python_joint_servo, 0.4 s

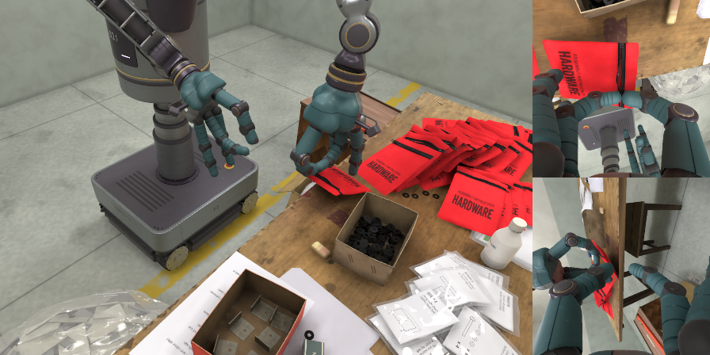R joints -36 94 24 108 -19 -45 134, 195 610 89, -3 88 -47, 1 -47 -88, 29, tips 0 -30 232, 37 164 207, 0 28 235, -37 164 206. L joints 81 34 -6 102 29 27 61, 156 817 81, 19 -3 -98, 97 -14 20, 0, tips 0 16 209, 37 -124 232, 0 -12 211, -37 -126 232. Torso joints 187. Camera 826 1182 691, -60 -47 -65, -65 76 5
right.servo_j([-0.621, 1.649, 0.411, 1.882, -0.334, -0.790, 2.338])
right.gripper.move(0.029)
right.move_thumb(0.000, -0.030, 0.232)
right.move_index(0.037, 0.164, 0.207)
right.move_middle(0.000, 0.028, 0.235)
right.move_ring(-0.037, 0.164, 0.206)
left.servo_j([1.407, 0.599, -0.098, 1.786, 0.507, 0.471, 1.058])
left.gripper.move(0.000)
left.move_thumb(0.000, 0.016, 0.209)
left.move_index(0.037, -0.124, 0.232)
left.move_middle(0.000, -0.012, 0.211)
left.move_ring(-0.037, -0.126, 0.232)
torso.move(0.187)

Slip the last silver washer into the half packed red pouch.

right.move_thumb(0.000, -0.030, 0.231)
right.move_middle(0.000, 0.028, 0.234)
left.servo_j([1.451, 0.589, -0.070, 1.785, 0.528, 0.496, 1.019])
left.move_thumb(0.000, 0.012, 0.206)
left.move_index(0.037, -0.125, 0.231)
left.move_middle(0.000, -0.005, 0.208)
left.move_ring(-0.037, -0.125, 0.232)
